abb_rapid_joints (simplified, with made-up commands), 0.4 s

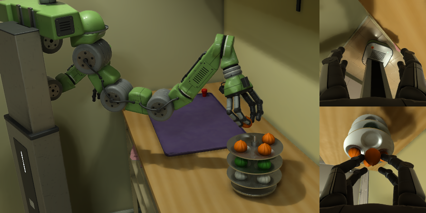R joints 53 28 39 73 90 159 48, 352 -696 1075, -3 -48 -88, 100 -7 0, 34, tips 18 -25 146, 18 25 147, -18 21 145, -18 -21 146. L joints -1 -57 88 87 107 162 -144, 344 192 902, 0 0 -100, 31 -95 0, 126, tips 18 74 147, 18 -74 147, -18 -74 147, -18 74 147. Torso joints 675. Base. Camera -632 -1531 1663, 55 74 -38, 78 -62 -6
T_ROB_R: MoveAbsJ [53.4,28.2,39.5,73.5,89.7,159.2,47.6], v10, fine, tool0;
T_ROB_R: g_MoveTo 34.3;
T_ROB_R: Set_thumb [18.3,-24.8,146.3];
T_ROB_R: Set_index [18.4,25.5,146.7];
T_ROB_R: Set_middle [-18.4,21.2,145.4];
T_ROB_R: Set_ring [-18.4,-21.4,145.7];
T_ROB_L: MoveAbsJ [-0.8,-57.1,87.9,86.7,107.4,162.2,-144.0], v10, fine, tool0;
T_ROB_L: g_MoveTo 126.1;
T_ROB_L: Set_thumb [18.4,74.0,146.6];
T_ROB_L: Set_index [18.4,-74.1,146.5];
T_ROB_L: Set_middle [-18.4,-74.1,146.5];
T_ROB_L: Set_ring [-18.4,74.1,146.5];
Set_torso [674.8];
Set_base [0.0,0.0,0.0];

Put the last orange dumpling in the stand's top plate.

T_ROB_R: MoveAbsJ [53.7,28.5,36.8,75.6,91.8,157.0,49.4], v30, fine, tool0;
T_ROB_R: g_MoveTo 19.6;
T_ROB_R: Set_thumb [18.3,-20.9,145.3];
T_ROB_R: Set_index [18.4,20.6,145.6];
T_ROB_R: Set_middle [-18.4,21.4,145.5];
T_ROB_R: Set_ring [-18.4,-22.0,145.7];
T_ROB_L: MoveAbsJ [-0.9,-57.1,88.0,86.7,107.4,162.2,-144.0], v10, fine, tool0;
